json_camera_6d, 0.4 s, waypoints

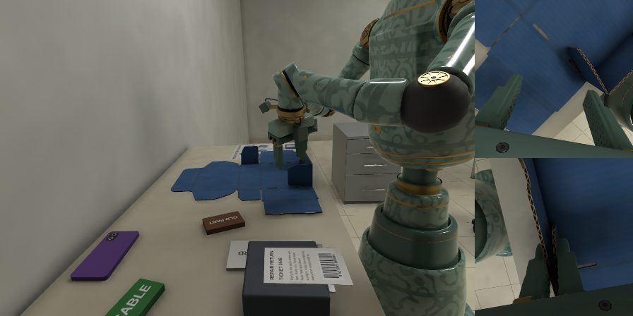R 222 -17 985, 5 99 10, -100 4 9, 9. L 143 4 755, 9 85 53, 86 -33 38, 67. Base. Camera 349, -7 -95 -30
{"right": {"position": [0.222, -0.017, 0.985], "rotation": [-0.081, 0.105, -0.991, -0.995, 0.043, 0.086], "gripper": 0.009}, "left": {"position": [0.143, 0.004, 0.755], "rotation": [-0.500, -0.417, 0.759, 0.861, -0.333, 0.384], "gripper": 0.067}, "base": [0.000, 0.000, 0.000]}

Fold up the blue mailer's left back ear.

{"right": {"position": [0.222, -0.016, 0.986], "rotation": [-0.086, 0.102, -0.991, -0.995, 0.043, 0.091], "gripper": 0.000}, "left": {"position": [0.107, 0.007, 0.753], "rotation": [-0.737, -0.321, 0.595, 0.669, -0.473, 0.573], "gripper": 0.078}, "base": [0.000, 0.000, 0.000]}
